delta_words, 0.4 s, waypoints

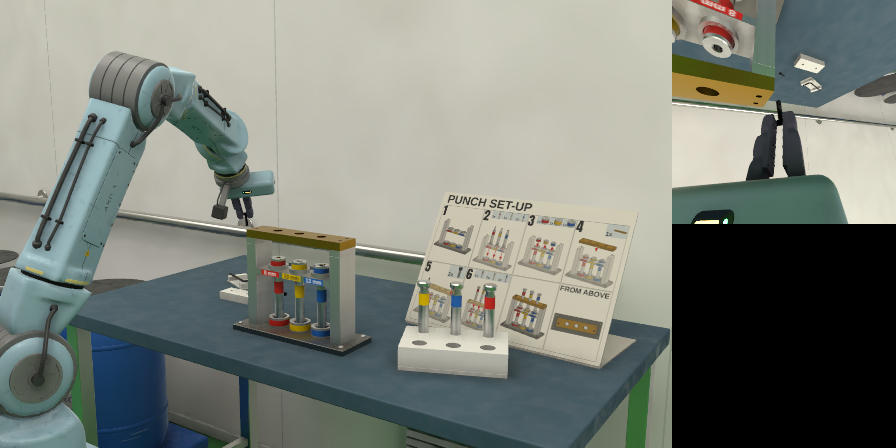R -192 252 1491, 12 83 54, -99 11 4, 9. Base. Camera 497, 0 18 98, 100 0 0

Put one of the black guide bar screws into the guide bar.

R right 19 down 2 near 8 tipaway 8 cw 5 tipleft 3 close 9 B500500500
